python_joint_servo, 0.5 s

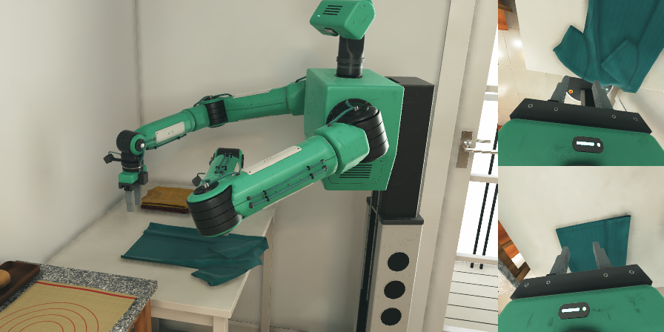R joints 75 23 -86 73 -103 84 -114, 690 -117 935, 0 0 -100, -26 -96 0, 47. L joints 70 26 -94 123 68 -90 83, 390 40 931, 0 1 -100, -26 -96 -1, 47. Torso joints 719. Base. Camera 405 1394 1586, -5 -95 -32, -100 5 3
right.servo_j([1.315, 0.402, -1.497, 1.279, -1.794, 1.470, -1.995])
right.gripper.move(0.047)
left.servo_j([1.228, 0.450, -1.644, 2.145, 1.187, -1.568, 1.443])
left.gripper.move(0.047)
torso.move(0.719)
base.move(0.000, 0.000, 0.000)

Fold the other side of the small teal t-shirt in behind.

right.servo_j([1.308, 0.388, -1.500, 1.260, -1.798, 1.462, -1.999])
right.gripper.move(0.044)
left.servo_j([1.224, 0.498, -1.627, 2.131, 1.206, -1.521, 1.360])
left.gripper.move(0.044)
